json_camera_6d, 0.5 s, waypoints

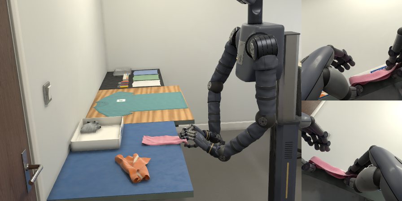R 184 206 2057, -85 41 -33, -34 -91 -24, 0, tips 15 36 125, 19 50 125, 5 51 127, -12 47 122, -28 49 109. L 183 214 1966, -86 18 48, 33 91 26, 46, tips 15 -16 124, 21 -78 125, 4 -77 126, -12 -78 121, -28 -80 109. Base. Camera 748, -6 -96 -26
{"right": {"position": [0.184, 0.206, 2.057], "rotation": [0.402, 0.093, -0.911, -0.344, -0.907, -0.245], "gripper": 0.000, "thumb": [0.015, 0.036, 0.125], "index": [0.019, 0.050, 0.125], "middle": [0.005, 0.051, 0.127], "ring": [-0.012, 0.047, 0.122], "little": [-0.028, 0.049, 0.109]}, "left": {"position": [0.183, 0.214, 1.966], "rotation": [0.389, -0.380, 0.839, 0.331, 0.908, 0.257], "gripper": 0.046, "thumb": [0.015, -0.016, 0.124], "index": [0.021, -0.078, 0.125], "middle": [0.004, -0.077, 0.126], "ring": [-0.012, -0.078, 0.121], "little": [-0.028, -0.080, 0.109]}, "base": [0.000, 0.000, 0.000]}

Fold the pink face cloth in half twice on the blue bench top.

{"right": {"position": [0.184, 0.205, 2.057], "rotation": [0.402, 0.093, -0.911, -0.344, -0.907, -0.245], "gripper": 0.000, "thumb": [0.017, 0.057, 0.118], "index": [0.020, 0.039, 0.121], "middle": [0.005, 0.043, 0.123], "ring": [-0.012, 0.047, 0.122], "little": [-0.027, 0.049, 0.109]}, "left": {"position": [0.184, 0.219, 1.967], "rotation": [0.389, -0.380, 0.839, 0.331, 0.908, 0.258], "gripper": 0.031, "thumb": [0.015, -0.024, 0.124], "index": [0.021, -0.070, 0.125], "middle": [0.004, -0.066, 0.126], "ring": [-0.012, -0.069, 0.121], "little": [-0.028, -0.070, 0.109]}, "base": [0.000, 0.000, 0.000]}
